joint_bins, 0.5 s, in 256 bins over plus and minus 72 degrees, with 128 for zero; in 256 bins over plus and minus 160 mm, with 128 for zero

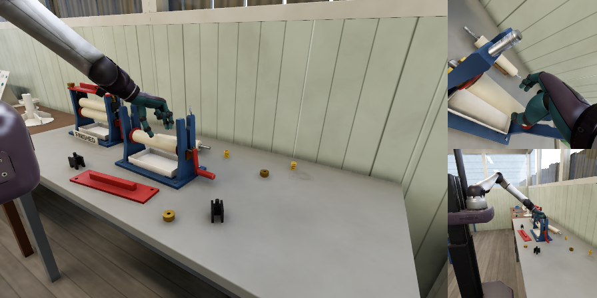R joints -66 70 -45 92 -9 13 56, 581 207 140, 6 -36 -93, 100 -2 8, 61, tips 15 9 124, 24 85 125, 7 85 125, -10 41 66, -22 39 60. Torso joints 828. Base. Camera 54 -357 397, 79 47 -40, 52 -85 2

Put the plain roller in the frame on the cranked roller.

183 120 181 103 125 122 98 164 128 128 128 128 128 128 128 128 128 128 128 128 128 128 128 128 128 128 128
